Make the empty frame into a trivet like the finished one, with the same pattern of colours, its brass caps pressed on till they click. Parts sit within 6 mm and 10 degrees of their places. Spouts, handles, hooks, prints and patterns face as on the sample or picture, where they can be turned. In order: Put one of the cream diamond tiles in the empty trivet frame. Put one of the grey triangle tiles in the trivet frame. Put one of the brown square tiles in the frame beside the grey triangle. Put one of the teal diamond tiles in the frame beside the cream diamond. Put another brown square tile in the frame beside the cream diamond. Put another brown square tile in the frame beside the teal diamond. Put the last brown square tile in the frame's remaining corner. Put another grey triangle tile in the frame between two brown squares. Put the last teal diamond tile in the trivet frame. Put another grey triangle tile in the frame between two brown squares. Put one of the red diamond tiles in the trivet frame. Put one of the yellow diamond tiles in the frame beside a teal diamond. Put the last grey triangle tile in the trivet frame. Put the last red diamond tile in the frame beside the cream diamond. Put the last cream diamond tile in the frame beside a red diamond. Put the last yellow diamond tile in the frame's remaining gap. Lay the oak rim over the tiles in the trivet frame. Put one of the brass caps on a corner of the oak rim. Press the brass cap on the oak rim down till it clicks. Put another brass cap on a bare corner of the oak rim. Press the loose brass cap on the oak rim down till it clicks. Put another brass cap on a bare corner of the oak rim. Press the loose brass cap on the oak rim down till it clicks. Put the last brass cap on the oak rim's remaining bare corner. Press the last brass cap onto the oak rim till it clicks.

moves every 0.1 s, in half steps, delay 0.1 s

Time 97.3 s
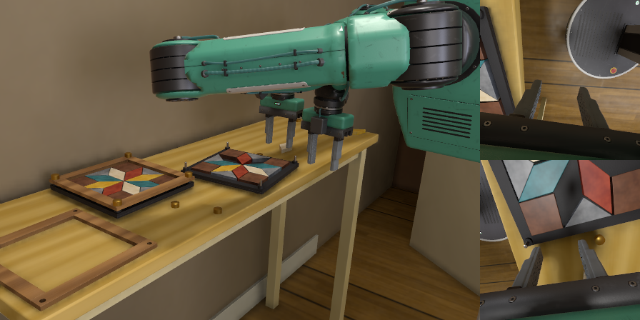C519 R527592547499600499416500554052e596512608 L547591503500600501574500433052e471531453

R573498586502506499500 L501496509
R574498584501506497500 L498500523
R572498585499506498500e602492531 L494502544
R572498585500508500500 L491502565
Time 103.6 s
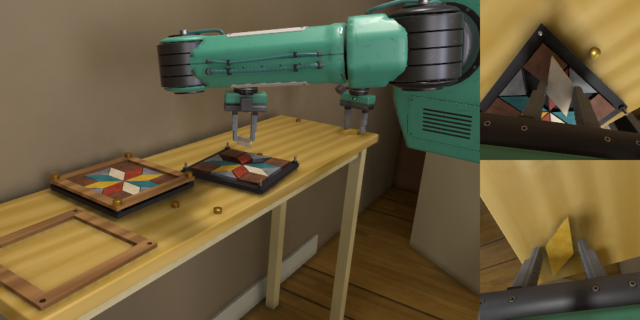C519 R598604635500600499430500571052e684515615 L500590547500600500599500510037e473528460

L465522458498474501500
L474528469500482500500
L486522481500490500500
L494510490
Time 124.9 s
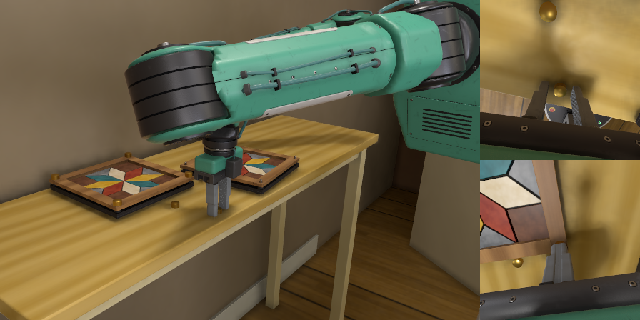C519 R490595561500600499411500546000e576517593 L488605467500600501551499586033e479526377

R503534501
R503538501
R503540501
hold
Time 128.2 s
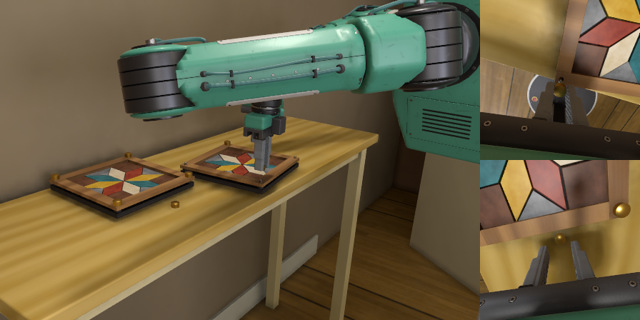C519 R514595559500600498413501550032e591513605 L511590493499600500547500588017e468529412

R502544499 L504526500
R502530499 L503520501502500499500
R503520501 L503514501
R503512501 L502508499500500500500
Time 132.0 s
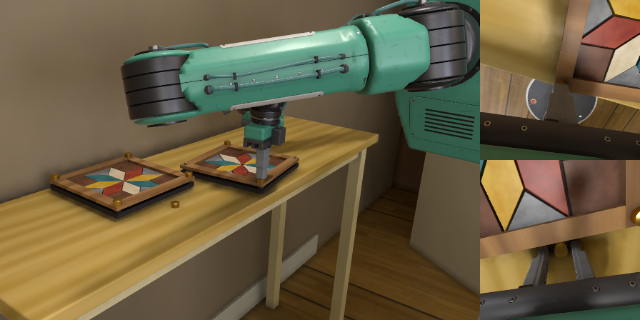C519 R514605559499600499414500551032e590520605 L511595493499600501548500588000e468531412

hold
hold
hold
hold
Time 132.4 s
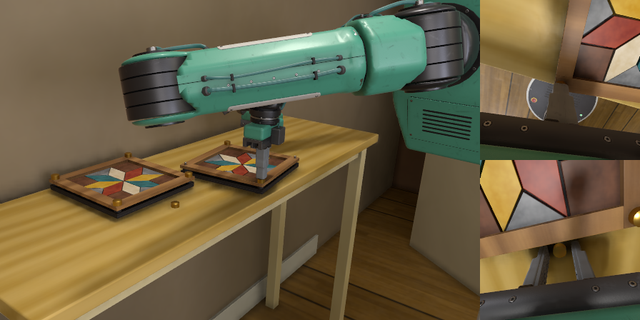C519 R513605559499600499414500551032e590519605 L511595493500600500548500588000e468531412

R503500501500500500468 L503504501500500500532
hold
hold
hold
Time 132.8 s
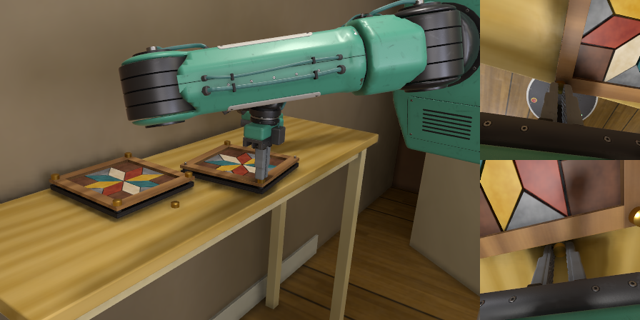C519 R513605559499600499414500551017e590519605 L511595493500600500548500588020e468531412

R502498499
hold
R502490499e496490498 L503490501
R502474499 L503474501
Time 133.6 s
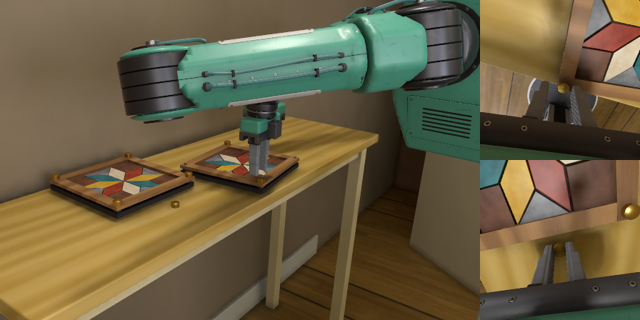C519 R515597557499600499414500551017e591514606 L508592492500600500548500588032e468529410

R541466460499498498500 L419500461500502500500
R549484453499496498500e508488505 L407498457
R552496451e503488501 L401498456501502502500
R554500450500498500500 L399498455501504502500
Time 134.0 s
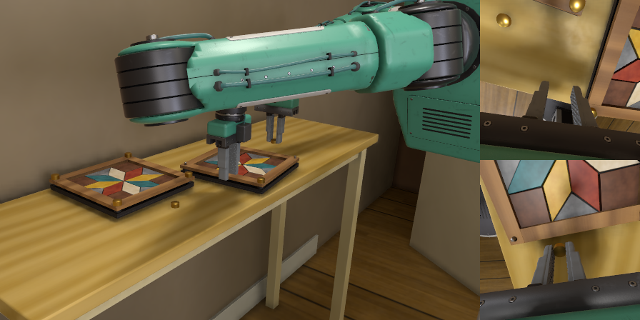C519 R524591549499600499413500548017e594510607 L490592484500600501549499587032e472526395

R551498454500498500500 L404498456
R544492461500496500500 L417498462498502501500e513486468
R536490468 L434506470e507488481
R528490478 L451516479
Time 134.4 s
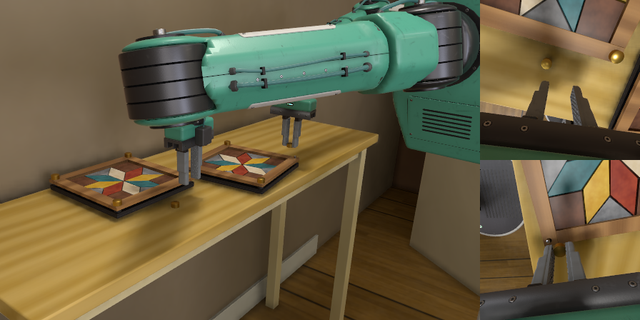C519 R534590540499600499412500547017e594508607 L470592475500600501551499586032e476524384

R518494487 L473518486
L492508495
R503498498 L502502499
hold
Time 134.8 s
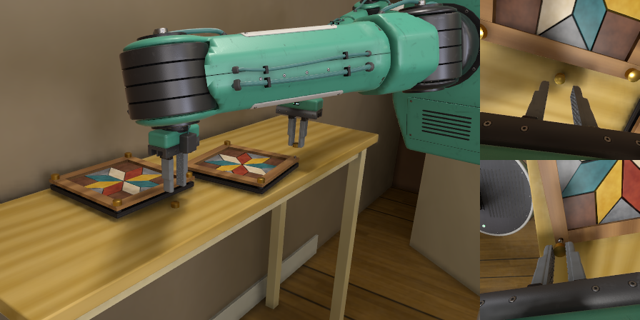C519 R536589537499600499412500547017e594508607 L465595473500600500551500586032e477523382

L503498501
R503506501 L503510501
R503520501 L503530501500502500500
R503526501 L504542500
R503524501 L503536501
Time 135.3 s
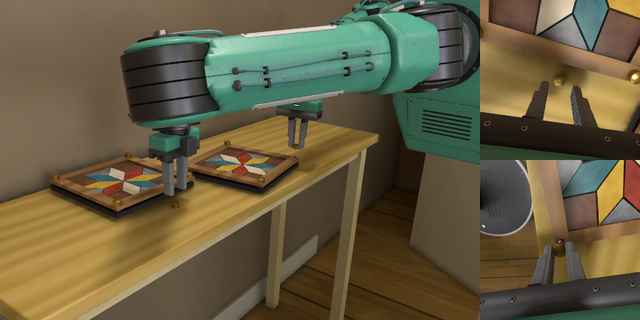C519 R536591537499600499412500547017e594509607 L465598473500600500551500586032e477524382

R503518501 L503524501
R503510501 L502516499
R503506501 L502508499
R503504501
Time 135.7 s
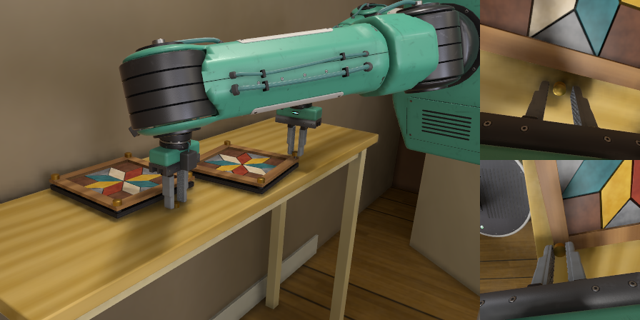C519 R536595537499600499412500547017e594512607 L465605473500600500552500586032e476526383

R503504501
R503504501
hold
hold
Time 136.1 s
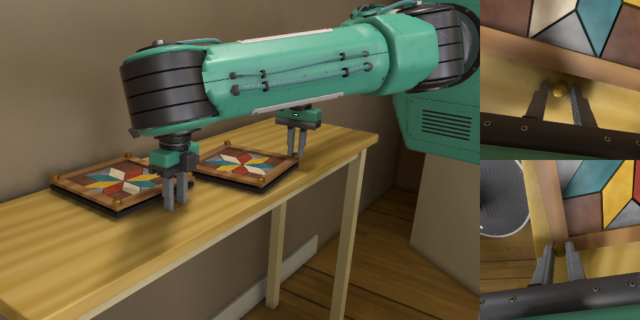C519 R536597537499600499412500547017e593513607 L465605473500600500552500586032e476527383

hold
R504500500500498500510
R504500500500498500508
R502498499500500500500
R502498499
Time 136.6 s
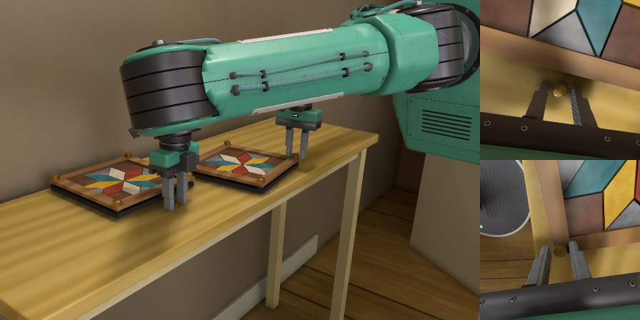C519 R537597537499600499411500546025e593513607 L465605473500600500552500586032e476527383

R502492499
R502480499
R502476499
hold
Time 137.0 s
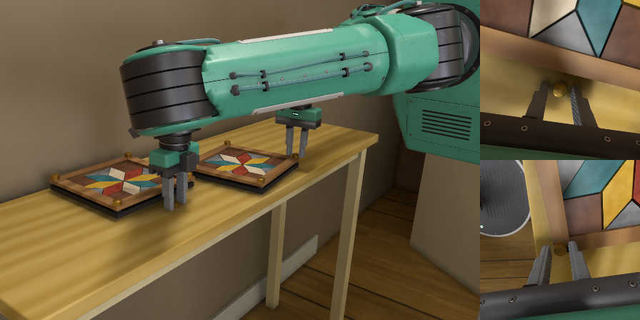C519 R536595537500600499411500546025e593512607 L465605473500600500552500586032e476527383

R503496501
hold
hold
R503498501500500500475
hold
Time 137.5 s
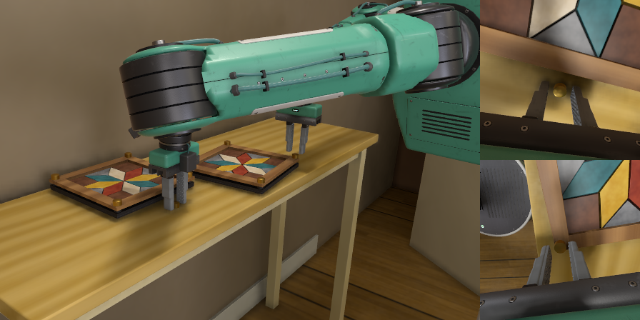C519 R536594537500600499411500546025e594511607 L465605473500600500552500586032e476527383

hold
hold
R503502501
R503508501500502500500
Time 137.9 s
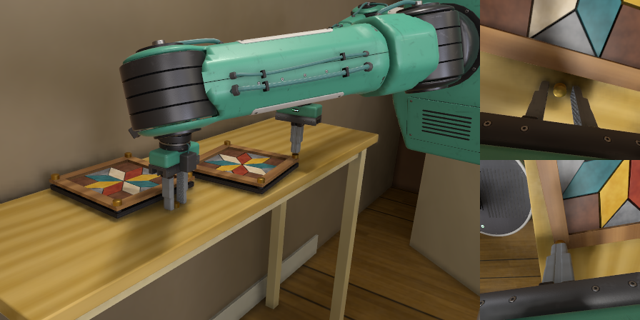C519 R536594537500600499411500546000e594511607 L465605473500600500552500586032e476527383

R503514501e497504499
R503516501
R503522501
R503532501 L503500501
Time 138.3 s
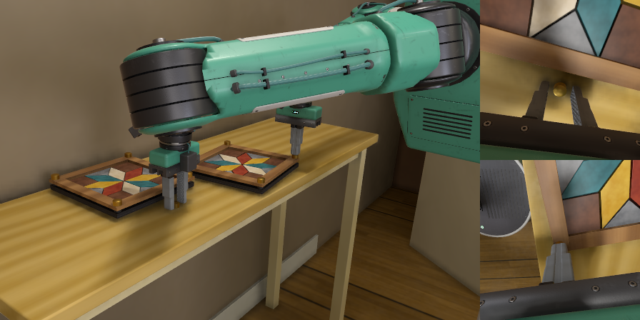C519 R536595537499600499412500547000e593511607 L465605472500600500552500586032e476526383

R503536501
R503540501
hold
hold
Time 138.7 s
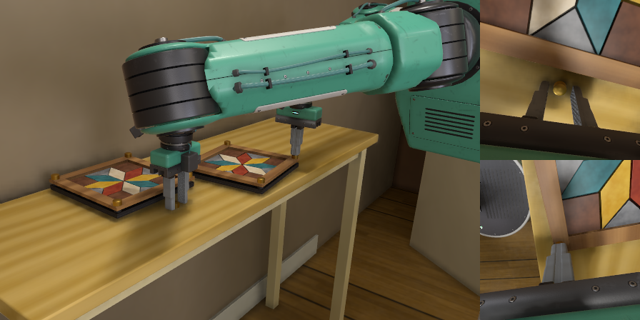C519 R536595537499600499412499547000e593512606 L465605472500600500552500586032e476526384

R504532500
R504514500
R504506500
R504504500
hold
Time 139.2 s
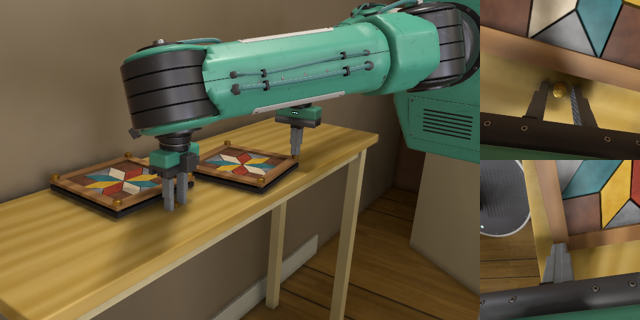C519 R536595537500600499412500547000e593512607 L465605473500600500552500586032e476527384

hold
hold
R503504501498500501540 L503498501498500501468
R503504501498500501540
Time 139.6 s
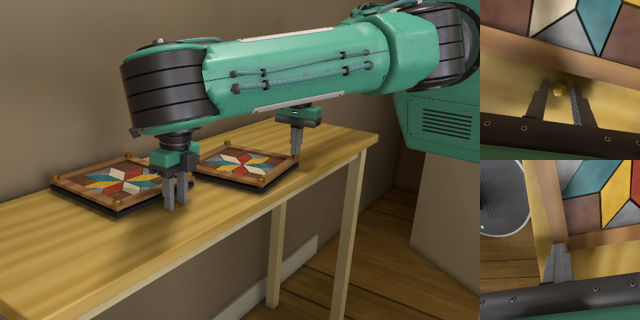C519 R536595537500600499412500547000e593512607 L465605472500600500552500586032e476526383

R504504500500500500540
R503502498500500500521
hold
R503498501
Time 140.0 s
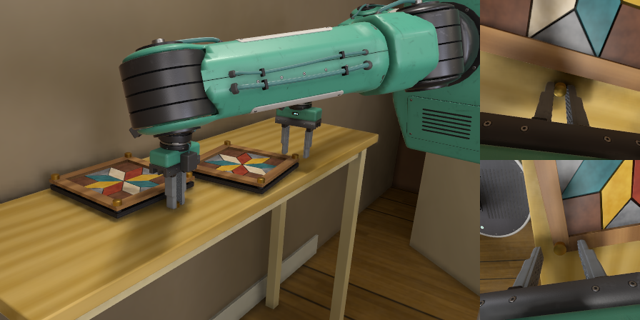C519 R536596537500600499412500547050e593512607 L465605473500600500552501586017e476526384

R503488501 L502490499
R503474501 L503474501
R507468503 L504460510
R515476512 L503452524
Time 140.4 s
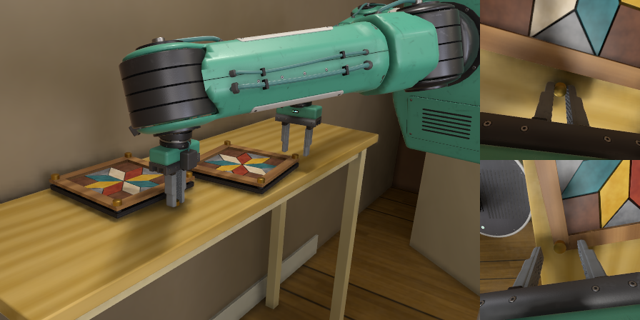C519 R536594537499600498412500547050e594511607 L465603473500600500552500586017e476526383

R525484525e528484515 L502450544500498500500
R535484533 L503454564
R543478542 L503466583500498500500
R549474547 L506484596500498500500
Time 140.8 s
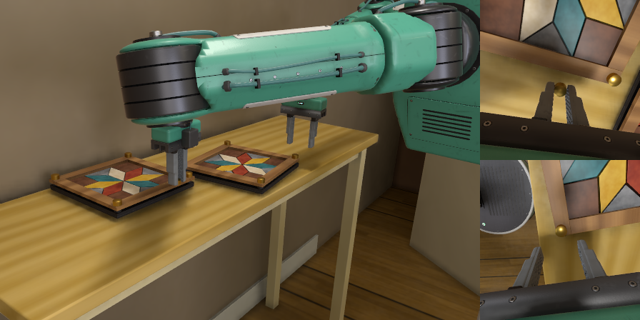C519 R541589541499600499412500547050e600507610 L465593481500600500551500586017e473524390

R553472551 L504494601501496502500e474508599
R553472551 L503498602e479506603
R550474546 L503496595501498502500e485504597
R544476541 L504492582500498500500
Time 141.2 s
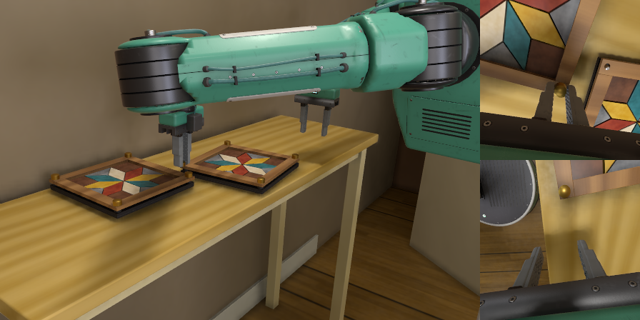C519 R551584552499600499412500547050e615504616 L465591502500600500549500587017e468526410

R536480534 L504488566
R526486524 L502488548503498501500
R516492514 L501492528
L501496509
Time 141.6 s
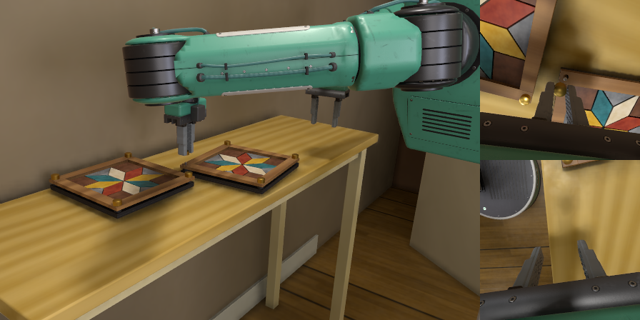C519 R558580560499600499412500547050e628502619 L465590517500600500548500588017e467526424

R502498499 L503498501500500500500
hold
hold
hold
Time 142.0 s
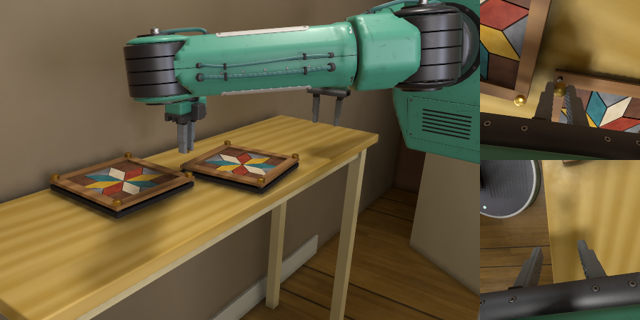C519 R559580561499600499412500547050e629502620 L465589518500600500548500588017e467526426

hold
R501498497 L501498497
hold
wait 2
L502512499
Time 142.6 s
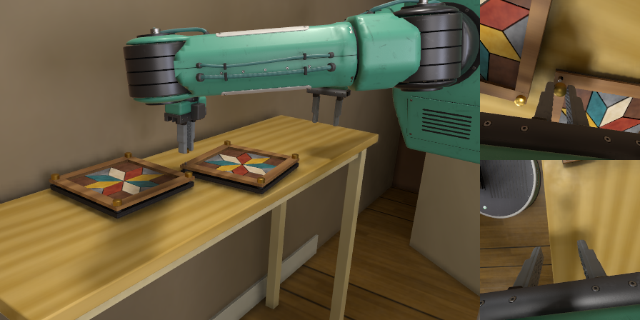C519 R559579561499600499412500547050e629502620 L465589518500600500548500588017e467526425

L503526498
L503528498
L501520497
L501512497
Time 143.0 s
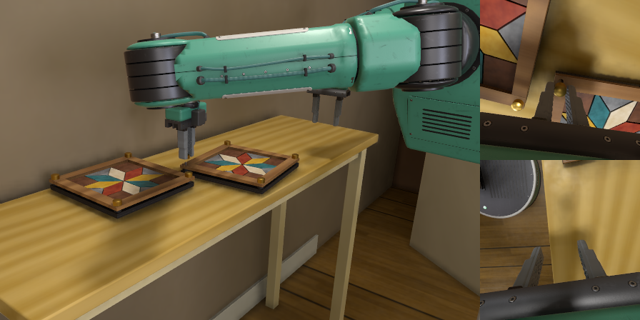C519 R559579561499600499412500547050e629502620 L465594518500600500548500588017e467528426

L502508499
L502504499
R502500499 L502504499
L502504499
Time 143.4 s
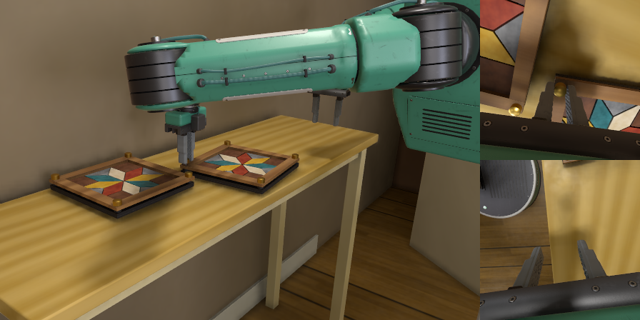C519 R559579561499600499412500547050e629502620 L465596518500600500548500588017e467529426

L502504499
hold
hold
L502498499500500500510
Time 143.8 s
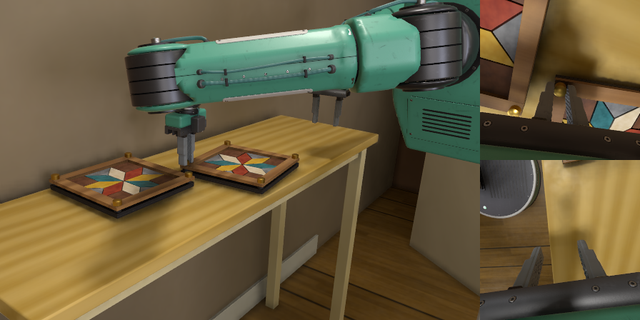C519 R559580561499600499412500547050e629502620 L465597518500600500548500588017e467530426

L502498499500500500508
hold
hold
L502496499
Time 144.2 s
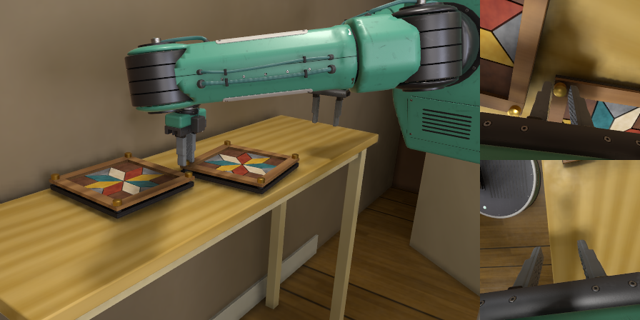C519 R559580561499600499412500547050e629502620 L465597518500600500548500588025e467530426

L502486499
L500476500
L500480500
hold
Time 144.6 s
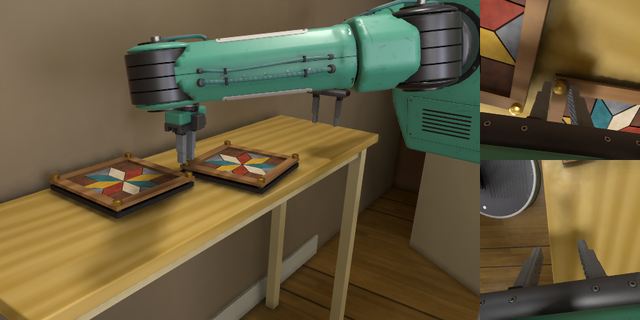C519 R558580561499600499412500547050e629502620 L465595518500600500548500588025e467529426

hold
L502498499
L502498499500500500475
hold
hold
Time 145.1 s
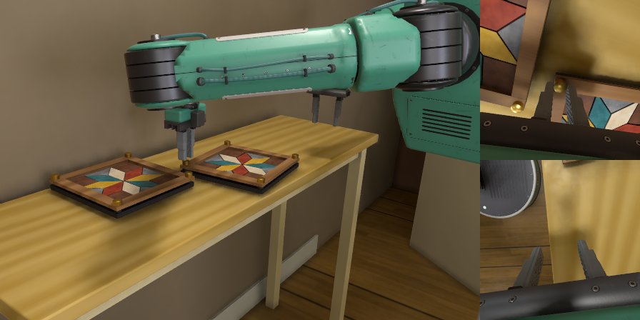C519 R559580561499600499412500547050e629502620 L465594518500600500548500588007e467528426

hold
hold
L502504499
L502510499
L503516498
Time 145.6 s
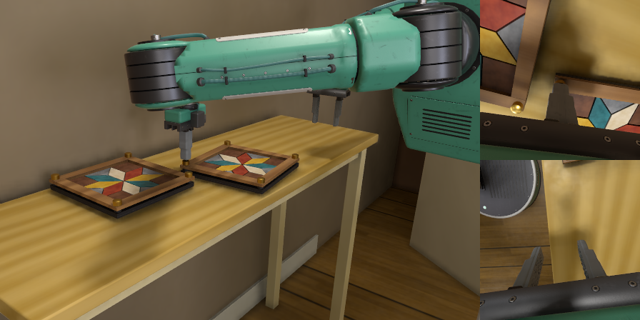C519 R559580561499600499412500547050e629502620 L465595518500600500548500588000e467528426

L502518499
L503526498
L503534498
L503538498
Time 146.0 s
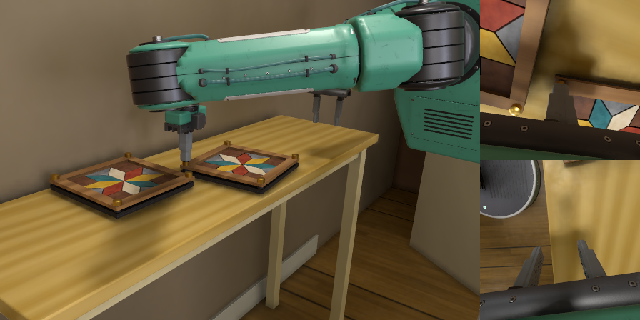C519 R559579560499600499412500547050e628502620 L465595518499600501547500588000e467529426

L503540498
hold
L502538496
L503522498
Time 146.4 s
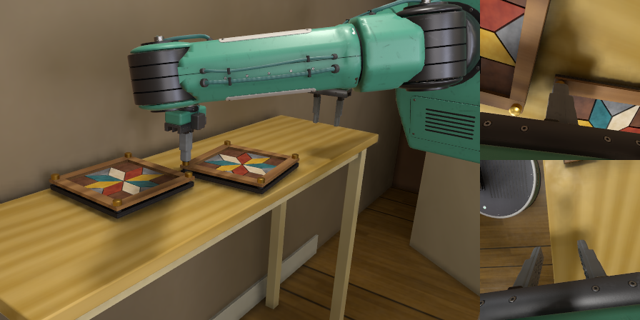C519 R559580560499600499412500547050e628502620 L465595518499600501547500588000e467529426

L503508498
L503504498
hold
hold
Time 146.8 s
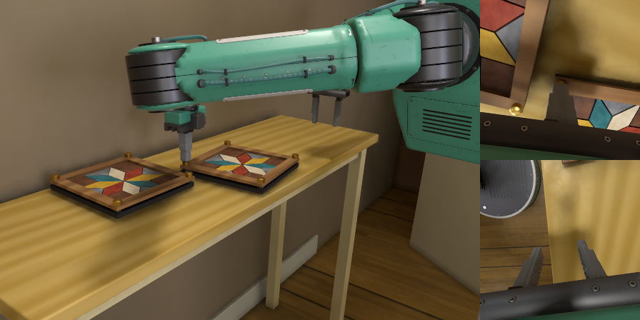C519 R558580561499600499412500547050e628502620 L465595518500600500548500588000e467529426

hold
L503504498500500500540
L503504498500500500540
L503504498500500500540
